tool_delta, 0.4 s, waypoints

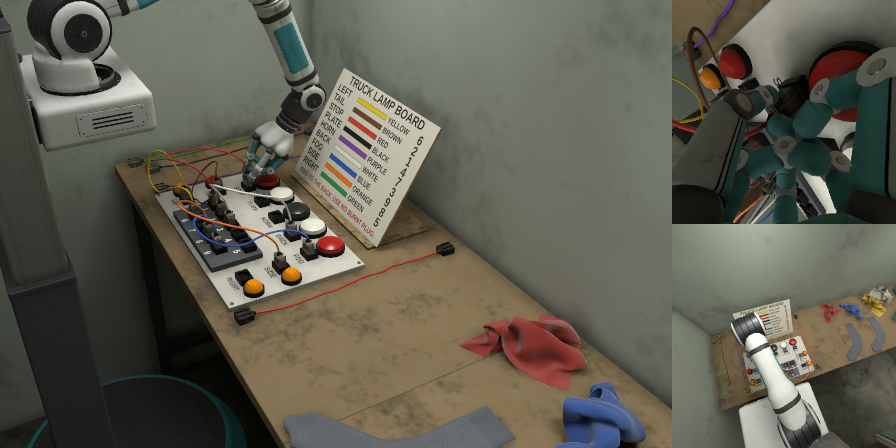R -208 836 1550, -58 80 -13, 48 22 -85, 15, tips 0 -22 152, 25 -10 108, -4 -5 133, -7 16 144, 20 6 93. Base. Camera 894, 0 54 84, 100 -1 0

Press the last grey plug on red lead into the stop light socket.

R505501508498501501486t500519491m499500501r506481489l499500501 B500500500
